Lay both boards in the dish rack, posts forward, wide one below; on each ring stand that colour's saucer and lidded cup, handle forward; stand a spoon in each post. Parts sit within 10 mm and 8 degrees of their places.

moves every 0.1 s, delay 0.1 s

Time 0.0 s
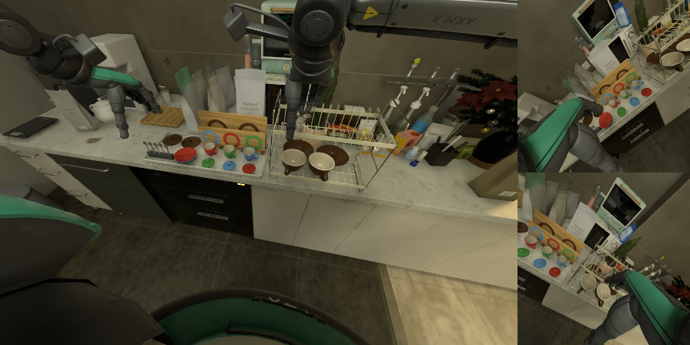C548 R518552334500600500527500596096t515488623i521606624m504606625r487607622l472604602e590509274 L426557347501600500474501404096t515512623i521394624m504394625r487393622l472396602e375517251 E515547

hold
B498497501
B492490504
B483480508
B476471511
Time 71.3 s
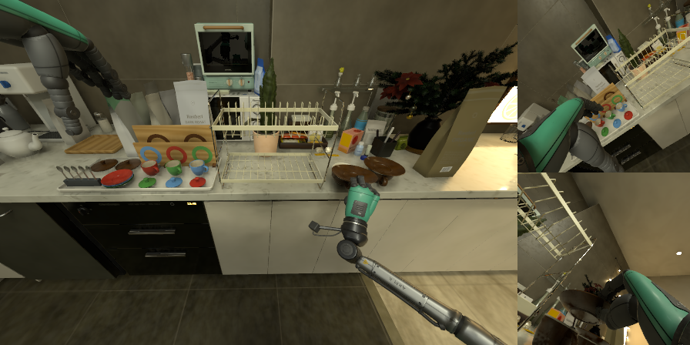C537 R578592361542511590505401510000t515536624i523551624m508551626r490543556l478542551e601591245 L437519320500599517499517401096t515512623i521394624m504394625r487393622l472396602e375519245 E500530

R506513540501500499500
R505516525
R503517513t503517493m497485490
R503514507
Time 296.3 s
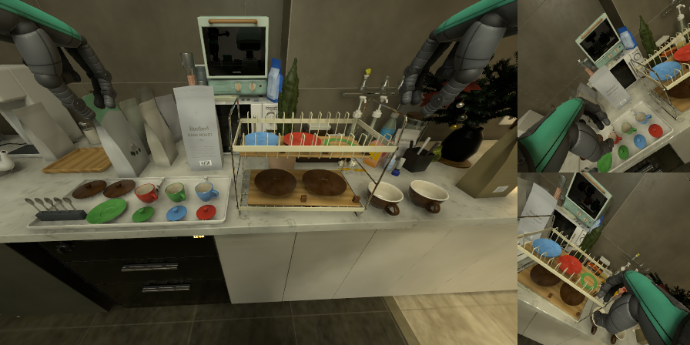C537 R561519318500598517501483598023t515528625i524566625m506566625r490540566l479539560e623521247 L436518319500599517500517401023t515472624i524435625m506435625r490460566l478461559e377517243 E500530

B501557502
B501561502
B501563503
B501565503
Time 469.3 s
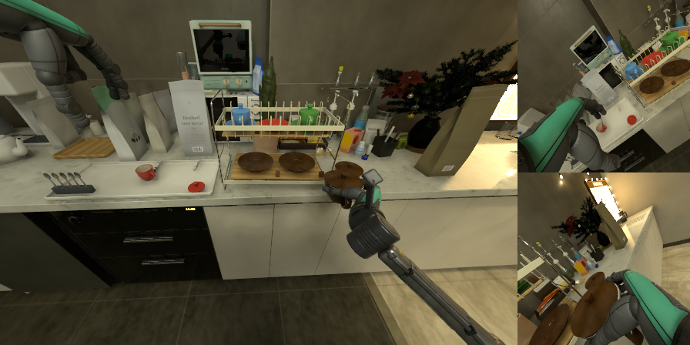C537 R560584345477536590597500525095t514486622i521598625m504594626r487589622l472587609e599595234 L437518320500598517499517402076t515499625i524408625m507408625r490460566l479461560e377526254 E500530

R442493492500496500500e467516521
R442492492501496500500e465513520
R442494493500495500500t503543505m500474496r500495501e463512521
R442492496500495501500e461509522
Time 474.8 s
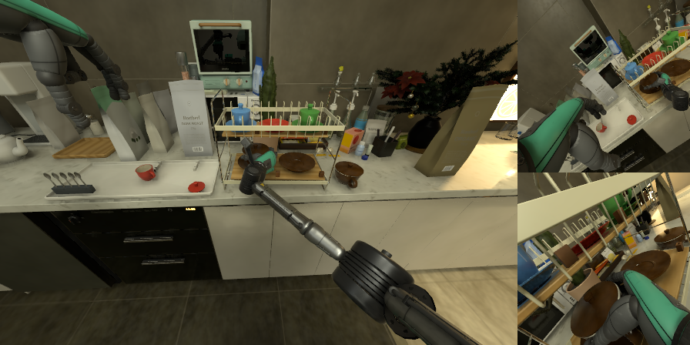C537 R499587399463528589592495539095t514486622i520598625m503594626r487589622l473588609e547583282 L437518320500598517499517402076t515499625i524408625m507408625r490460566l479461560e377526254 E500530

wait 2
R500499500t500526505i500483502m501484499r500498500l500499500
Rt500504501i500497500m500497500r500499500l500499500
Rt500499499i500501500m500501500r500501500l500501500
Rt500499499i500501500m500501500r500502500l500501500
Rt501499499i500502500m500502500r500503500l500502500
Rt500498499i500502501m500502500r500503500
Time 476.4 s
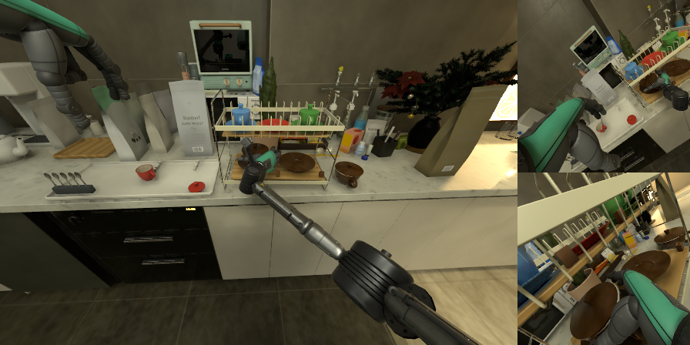C537 R499587399463528589592495539096t515467609i521618618m504618618r487618614l473613596e547583283 L437518320500598517499517402076t515499625i524408625m507408625r490460566l479461560e377526255 E500530

Rt499501500i500503497
Rt499501500i500503497
Ri500503497
Rt500502501i500503497
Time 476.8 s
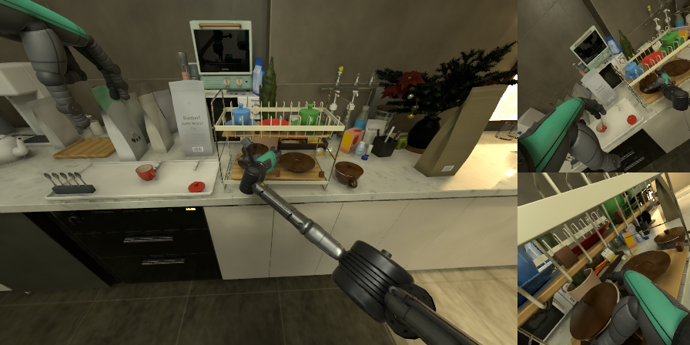C537 R499587399463528589592495539096t514468610i521617619m504618618r487618614l473612596e547583283 L437518320500598518499518402076t515499625i524408625m507408625r490460566l479461560e377526255 E500530

Rt500501501i500504497
Ri501504497
R501501501t500499499
Rt500498499
Rt500498499i500504497
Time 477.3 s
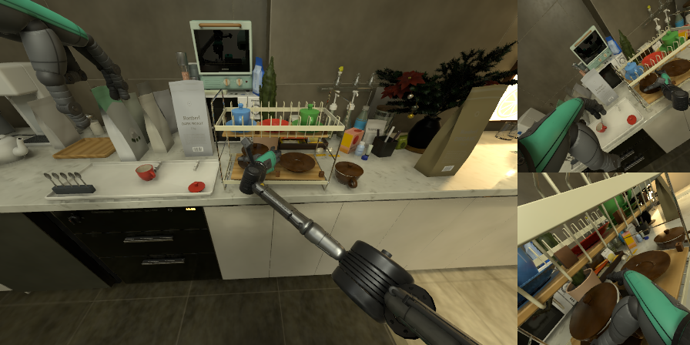C537 R499587399463528589592495539096t514468610i521617619m504618618r487618614l473612596e547583283 L437518320500598518499518402076t515499625i524408625m507408625r490460566l479461560e377526255 E500530

Rt500498499i500504497
Ri500504497
R500499499t499499499i500503497
R499496490500503499500t499499499i500503497
R498492479500507499500t500501501i500503497
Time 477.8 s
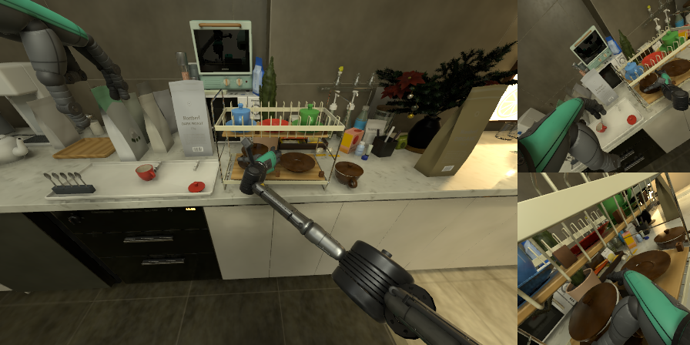C537 R499587399464528589592495539096t514466609i521617619m504618618r487618614l473613596e547583283 L437518320500598517499517402076t515499625i524408625m507408625r490460566l479461560e377526255 E500530

R497489471501509500500t501504503i500504496
R497488467501510500500t501505504e501504497
R497490461500508500500t501506504e508506496
R498493455500505500500t500505504i500499500e511511491
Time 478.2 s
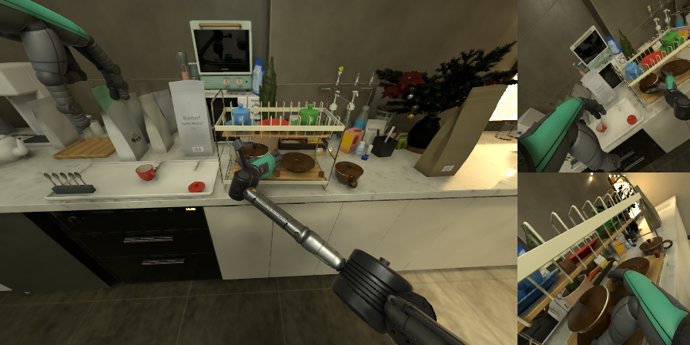C537 R499583387475528593596494527096t515470612i521620616m504618618r487618614l473613596e547586280 L437518320500598517499517402076t515499625i524408625m507408625r490460566l479461560e377526255 E500530

R499497450t500505503e513518485
R499496447500501500500i500498501e513519483
R499497446e512519482
R499497448e508519479
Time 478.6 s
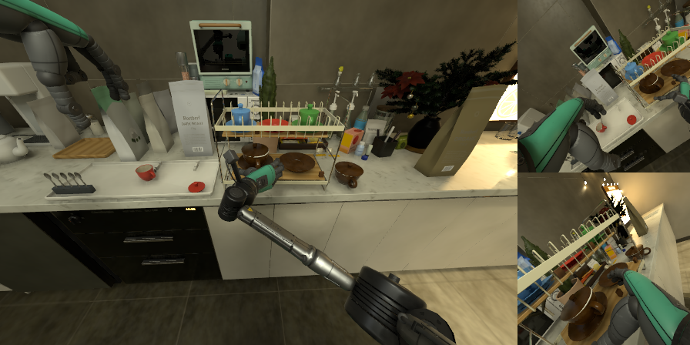C537 R498581367478528593597495524096t515476616i521618617m504618618r487618614l473613596e552591275 L437518320500598517499517402076t515499625i524408625m507408625r490460566l479461560e377526255 E500530

R499498457
R499498468
R499499482
hold
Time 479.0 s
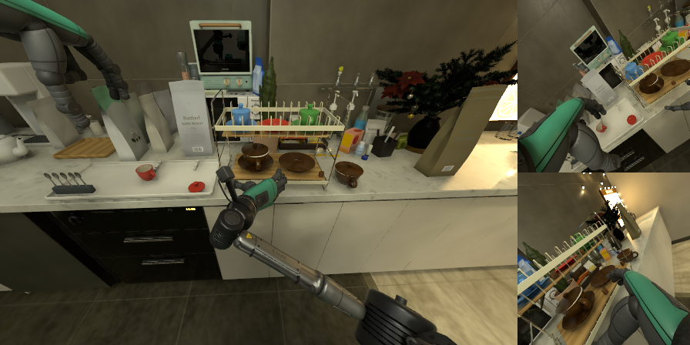C537 R498580352478528593597495524096t515476616i521618617m504618618r487618614l473613596e555598268 L437518320500598518499518402076t515499625i524408625m507408625r490460566l479461560e377526255 E500530

R500500499
hold
hold
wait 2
R499501508495500501500t500498499i500502499m500502499r500502499l499504497
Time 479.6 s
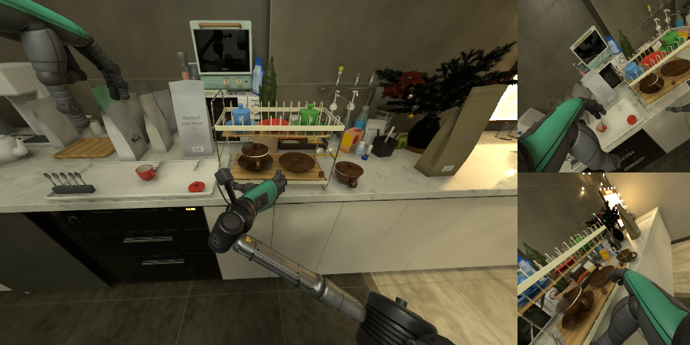C537 R498580351478528593597495524096t515476616i521618617m504618618r487618614l473613596e555598268 L437518320500598517499517402076t515499625i524408625m507408625r490460566l479461560e377526255 E500530

R497502515490501501500
R496502517489501501500t500498499m500502499l499504497
R497501513491501501500
R499500508
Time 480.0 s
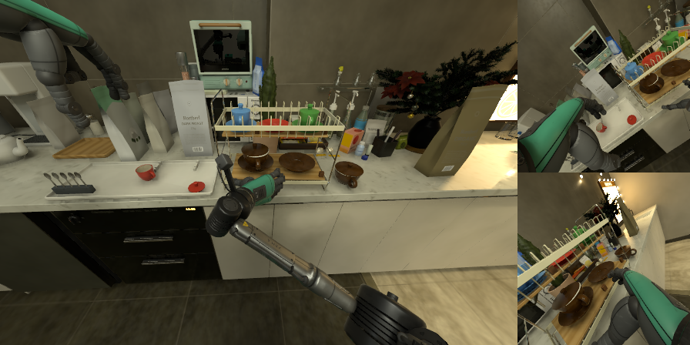C537 R497582356479538590597499524096t515474615i521620616m504620617r487620613l472616593e551597269 L437518320500598517499517402076t515499625i524408625m507408625r490460566l479461560e377526255 E500530

hold
R500500500
hold
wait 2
R501500513
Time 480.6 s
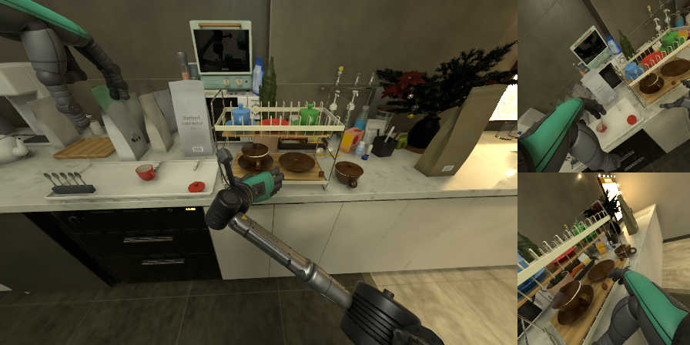C537 R496582357479541589597500523096t515474615i521620616m504620617r487620613l471617592e549596270 L437518320500598517499517402076t515499625i524408625m507408625r490460566l479461560e377526255 E500530

R501499527
R501499539e494485516
R500500542e497479521
R501499544500499500500e499475524
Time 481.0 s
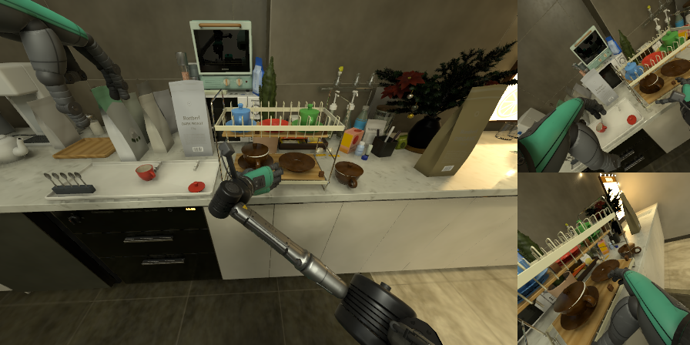C537 R496582366479541589597500523096t515474615i521620616m504620617r487620613l471617592e547593274 L437518320500598518499518402076t515499625i524408625m507408625r490460566l479461560e377526255 E500530

R501499543e500473523
R502501540499496501500e503475520
R503503536499493501500e505482514
R503504529500491500500e508490508
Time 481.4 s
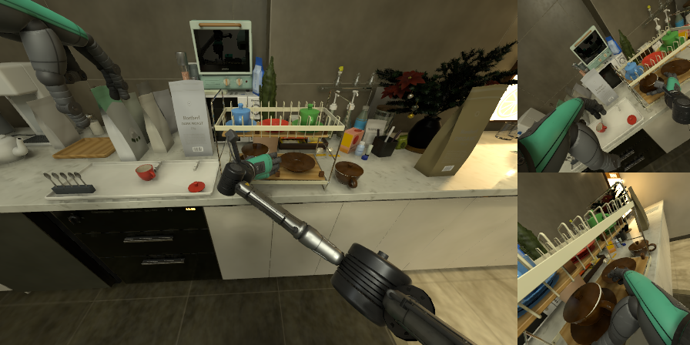C537 R497583383477541588597500525096t515474615i521620616m504620617r487620613l471617592e547582283 L437518320500598518499518402076t515499625i524408625m507408625r490460566l479461560e377526255 E500530

R502505522500490500500
R502505517500489500500
R502504515500489500500
R502505515500490500500
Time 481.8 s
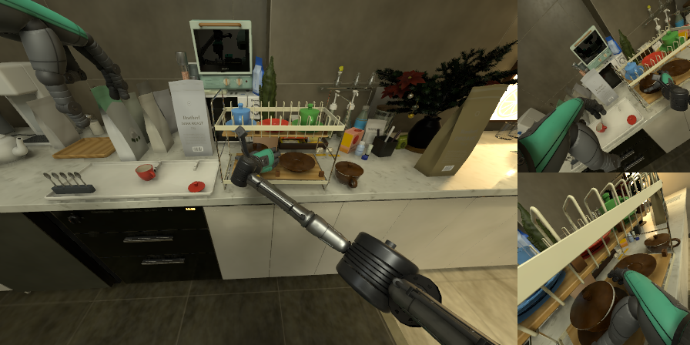C537 R497584393465541584592500538096t515474615i521620616m504620617r487620613l471617592e550580285 L437518320500598517499517402076t515499625i524408625m507408625r490460566l479461560e377526255 E500530

R501504514500490500500
R502504512500492500500
R502503510500493500500
hold
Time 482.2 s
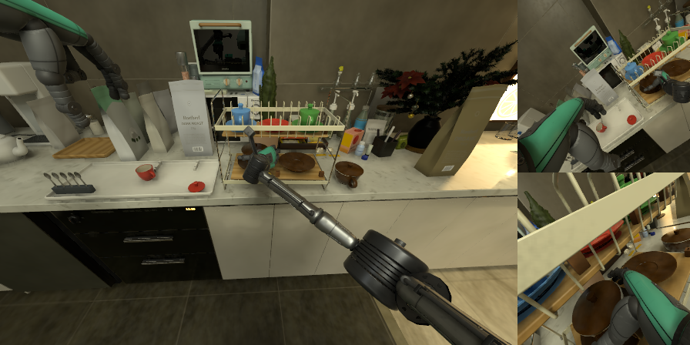C537 R497587398454541579587500550096t515474615i521620616m504620617r487620613l471617592e553579286 L437518320500598518499518402076t515499625i524408625m507408625r490460566l479461560e377526255 E500530

hold
hold
R500500500
hold
hold
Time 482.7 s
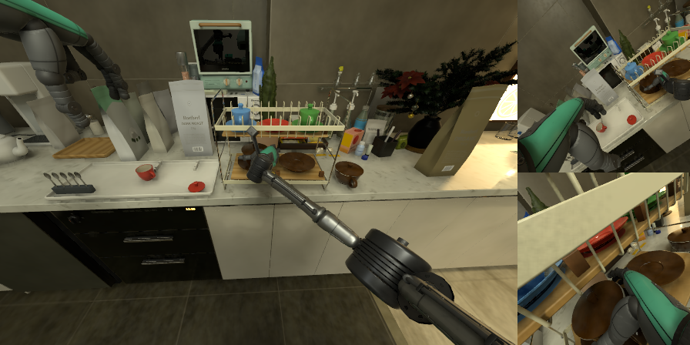C537 R497587400452541577585500553096t515474615i521620616m504620617r487620613l471617592e554578286 L437518320500598517499517402076t515499625i524408625m507408625r490460566l479461560e377526255 E500530

Rt500504503i500493505m500495504r500495504l500495504
Rt500511507i500487508m500489507r500489507l500490508
Rt500511507i500485508m500488508r500488507l500490508
Rt500502501i500484505m500487505r500488505l501490507
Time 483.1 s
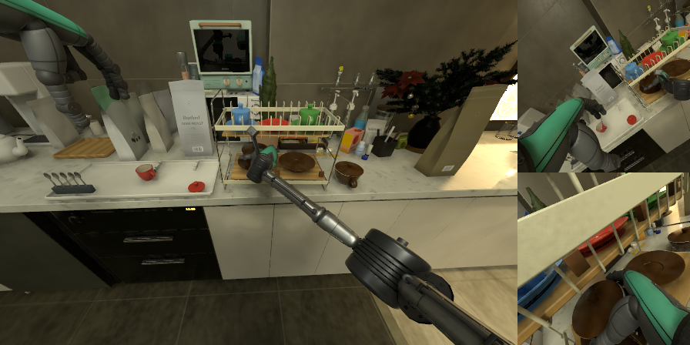C537 R497587400452541577585500553096t515480620i521611622m504613622r487613618l471610598e554578286 L437518320500598517499517402076t515499625i524408625m507408625r490460566l479461560e377526255 E500530

Rt501493495i500497501m500487502r500489502l501490506
Rm500488501r500490501l501491505
Ri500504499m500488500r500488500l500494503
Rt500508503i500498501m499500500r500499500l499500500
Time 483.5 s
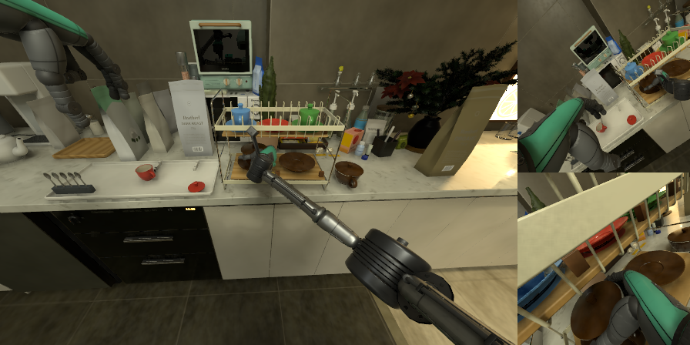C537 R497587400452541577585500553096t515475616i521607624m504598626r487598622l473598606e554578286 L437518320500598517499517402076t515499625i524408625m507408625r490460566l479461560e377526255 E500530

Rt500524508i500488503m500497500r500503500l500502499
Rt501538509i499480504m500493500l500502499
Rt502537508i499478504m501486500
Rt503531506i499479503m501483499
